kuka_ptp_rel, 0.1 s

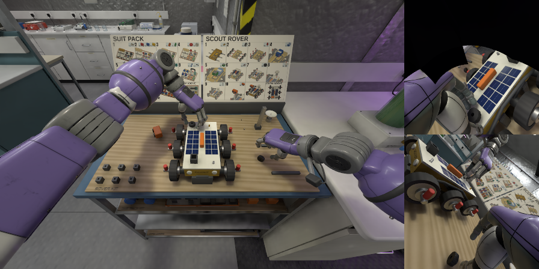R joints 40 65 -27 122 53 -41 -4, 494 -226 915, 36 0 -93, 68 69 26, 27, tips 14 18 124, 15 76 126, 7 43 74, -10 40 66. L joints 99 9 -51 40 88 -96 -84, 594 38 960, 1 0 -100, 35 94 1, 35, tips 15 -22 125, 23 -72 125, 7 -72 126, -10 -40 66. Torso joints 436. Base. Head 0 45. Camera 166 0 1322, 71 0 -70, 0 -100 0

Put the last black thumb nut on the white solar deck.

R: PTP_REL {A1 -1.57, A2 -1.88, A3 0.53, A4 2.05, A5 -8.02, A6 -2.43, A7 2.25}
R: GRIP(26.9)
L: PTP_REL {A1 0.02, A2 -0.03, A3 0.00, A4 -0.10, A5 0.00, A6 0.00, A7 -0.06}
L: GRIP(35.0)
